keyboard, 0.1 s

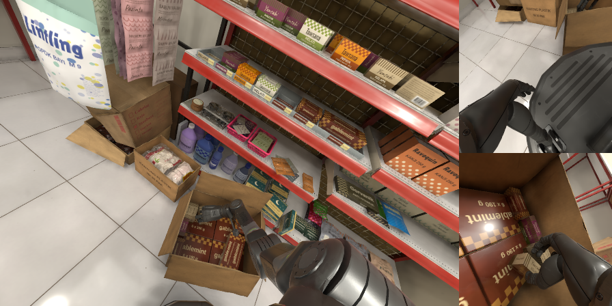R 181 884 343, -11 95 30, -95 -2 -31, 40, tips 15 19 124, 24 74 125, 6 74 125, -10 40 66, -21 39 60. L -60 744 -223, 34 93 -16, 44 -31 -85, 96, tips 15 12 123, 21 -106 124, 4 -106 125, -13 -107 122, -28 -104 102. Base. Head -48 29. Camera 1049, 25 70 67, 94 -34 0

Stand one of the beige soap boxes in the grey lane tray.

R> f3
